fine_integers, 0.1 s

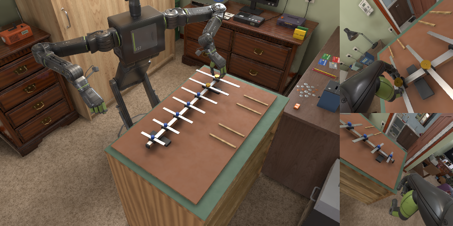R 350 -419 1014, 0 0 -100, 97 26 0, 15, tips 18 26 107, 17 68 107, 6 43 74, -10 40 66, -21 39 60. L 395 308 947, 1 1 -100, -95 -31 -1, 32, tips 15 -24 125, 23 -70 126, 7 -71 126, -10 -40 66, -21 -39 60. Base. Camera 1346 -650 1926, -60 39 -70, 56 83 -3
34961,-41913,101392,-19139,-24882,43,1492,1758,2573,10663,1742,6798,10748,620,4331,7401,-964,4031,6566,-2121,3893,5953,39541,30790,94708,-25380,18380,-8,3197,1530,-2352,12456,2331,-7047,12561,652,-7052,12554,-963,-4036,6561,-2145,-3903,5965,0,0,0

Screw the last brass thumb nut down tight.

35005,-41933,101362,-19125,-24866,36,1523,1749,2544,10722,1740,6800,10743,622,4339,7368,-973,3999,6495,-2069,3941,5965,39730,30757,94627,-28913,12282,50,3249,1542,-2338,12458,2327,-7029,12558,653,-7061,12568,-973,-4039,6480,-2126,-3904,5977,1,6,-2
